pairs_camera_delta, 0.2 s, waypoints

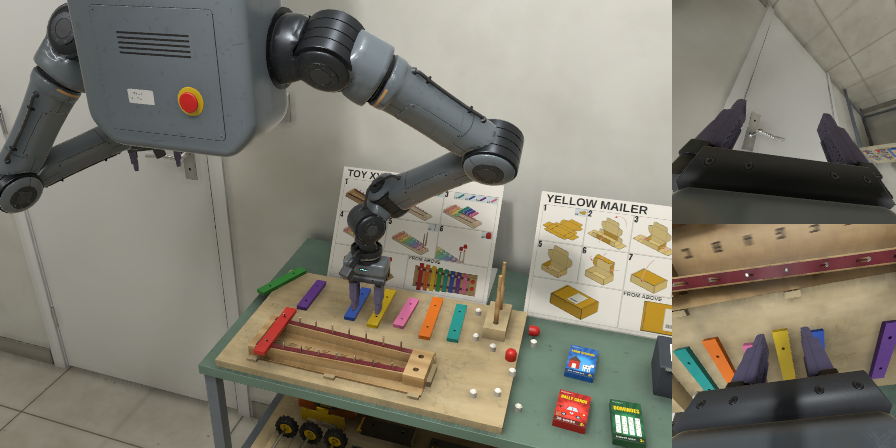R 70 184 1513, 2 89 45, -94 -13 31, 44. L -459 -159 1713, -9 57 82, -97 13 -20, 94. Base. Camera 944, -3 -89 -46

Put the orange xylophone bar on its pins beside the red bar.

R: position x=+54 y=-3 z=+11 rotation rx=+0.1 ry=+0.0 rz=+0.0 | L: position x=+0 y=+0 z=+0 | base forward=+0 left=+0 turn_left=+0.0
